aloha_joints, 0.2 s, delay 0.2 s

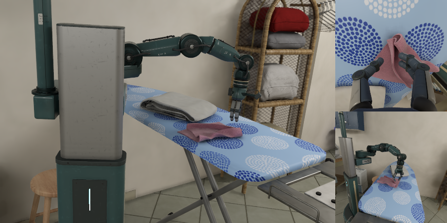R joints 48 40 69 43 -5 70 122, 151 -551 975, -8 5 -100, -88 47 9, 30, tips 0 -22 122, 10 21 123, -10 22 123. Torso joints 788. Camera -1167 -163 1385, 95 -8 -29, -6 -100 6
[0.845, 0.691, 1.212, 0.750, -0.082, 1.227, 2.127, 0.28, 0.000, -0.022, 0.122, 0.010, 0.021, 0.123, -0.010, 0.022, 0.123, 0.788]

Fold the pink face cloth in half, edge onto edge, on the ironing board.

[0.845, 0.670, 1.284, 0.743, -0.083, 1.163, 2.144, 0.28, 0.000, -0.022, 0.122, 0.010, 0.021, 0.123, -0.010, 0.022, 0.123, 0.788]
